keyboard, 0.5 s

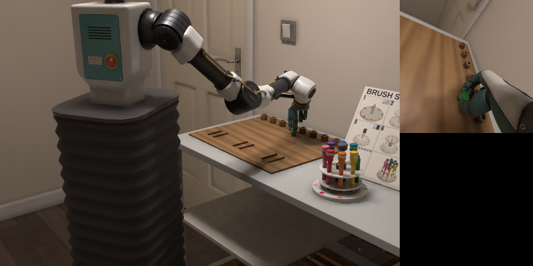R 355 653 1945, 0 100 3, 1 -3 100, 21, tips 15 28 124, 24 63 126, 6 65 125, -10 40 66, -21 40 59. Base. Camera 691, -1 32 95, 100 3 0

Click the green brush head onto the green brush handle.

> r17 x5 thumb 0 1 -1 index 0 0 -1 middle 0 -5 0
